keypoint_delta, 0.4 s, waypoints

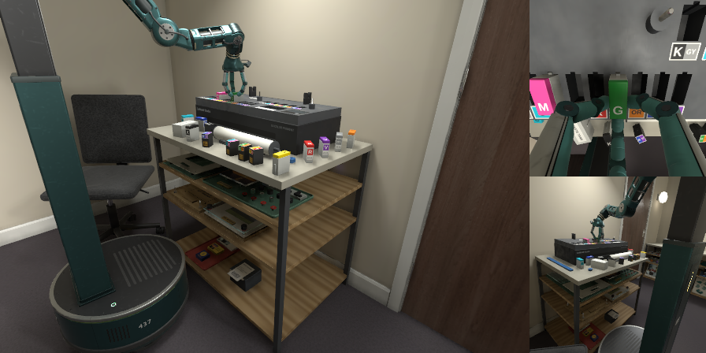R -135 139 1308, 2 100 1, 27 1 -96, 22, tips 0 -19 152, 18 10 152, -16 9 152. Base. Camera 1107, 1 38 92, 100 -2 0

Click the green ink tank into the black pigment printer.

R500505500504501486496501514t500516492i482486488m517489490
